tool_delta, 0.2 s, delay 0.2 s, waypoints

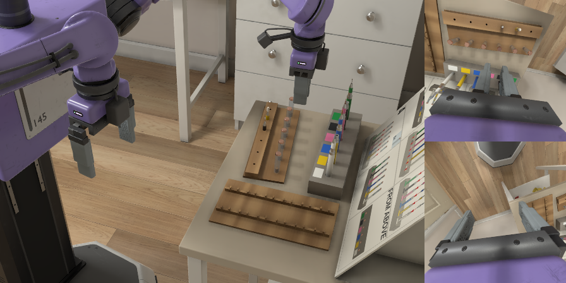R -178 620 744, 0 100 0, 52 0 85, 94. L 191 722 1055, 0 100 0, 29 0 96, 22. Base. Camera 856, 0 63 78, 100 1 0

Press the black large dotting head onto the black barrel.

R500500501500500500500 L575504560500501495500 B501500501
